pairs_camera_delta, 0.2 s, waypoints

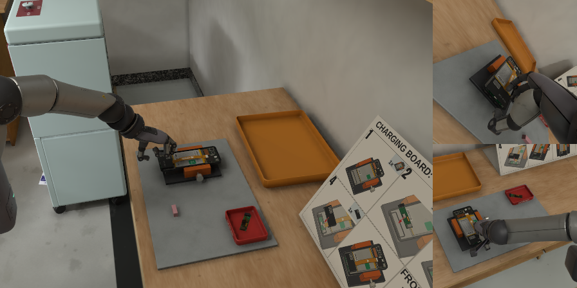R -153 39 1143, 3 83 55, 96 -17 21, 26, tips 13 12 91, 13 66 92, 5 37 62, -8 34 55. Base. Camera 1574, 1 -81 -58

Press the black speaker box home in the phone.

position x=-1 y=-12 z=-10 grip=+10 thumb thumb_x=+0 thumb_y=-9 thumb_z=+7 index index_x=+0 index_y=+12 index_z=+10 middle middle_x=+0 middle_y=+0 middle_z=-1 ring ring_x=+0 ring_y=+0 ring_z=+0 | base forward=+0 left=+0 turn_left=+0.0
